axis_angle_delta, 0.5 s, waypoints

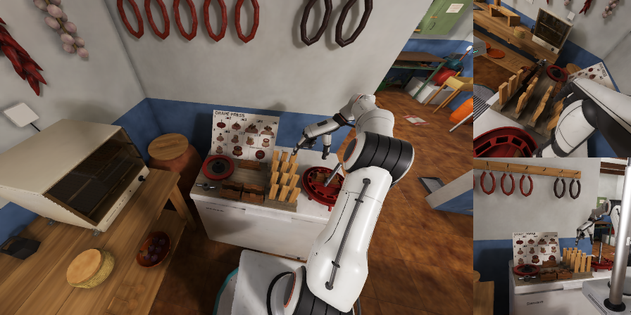R 655 -75 1064, -16 -2 -99, 0 100 -2, 88, tips 22 -8 176, 22 141 178, 9 62 105, -14 57 94, -31 56 84. Base. Head 12 46. Camera 21 172 1637, 68 14 -72, 20 -98 0

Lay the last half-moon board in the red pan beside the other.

position: 2.0 20.7 -0.5; rotation: 0.94 0.31 0.15 0.9; thumb: 0.0 0.0 0.0; index: 0.0 0.0 0.0; middle: 0.0 0.0 0.0; ring: 0.0 0.0 0.0; little: 0.1 0.1 -0.1
head: -0.1 0.0
